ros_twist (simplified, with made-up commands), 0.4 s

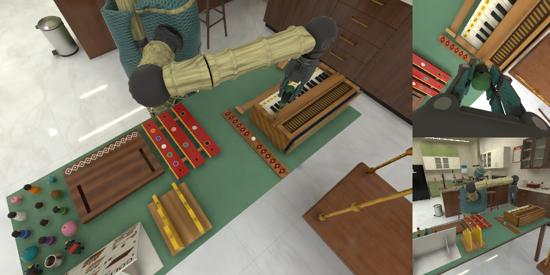R 657 -427 316, -1 0 -100, 95 -33 -1, 30. Base. Camera 481 -998 890, -12 47 -87, 97 23 -1

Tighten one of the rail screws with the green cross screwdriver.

twist: {linear: {x: 0.007, y: -0.005, z: 0.000}, angular: {x: -0.01, y: 0.00, z: -2.00}}
gripper: {position: 0.000}
cmd_vel: {linear: {x: 0.000, y: 0.000}, angular: {z: 0.000}}
